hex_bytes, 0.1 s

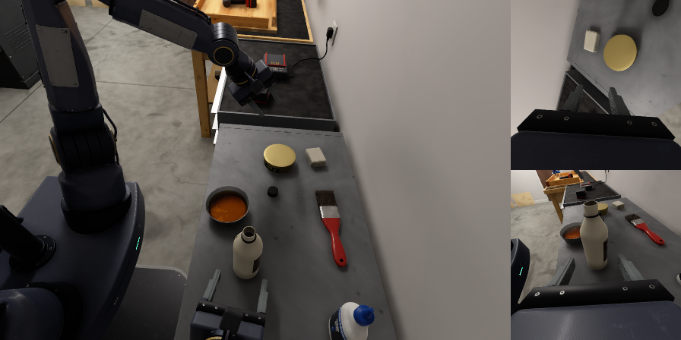R 2 526 177, 17 42 89, 98 0 -19, 80. L 64 440 634, 53 82 21, -77 57 -29, 48. Camera 619, 4 75 66, 100 -6 0

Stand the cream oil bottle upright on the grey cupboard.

80B7FE7757FB7658044518018008008008008008F9
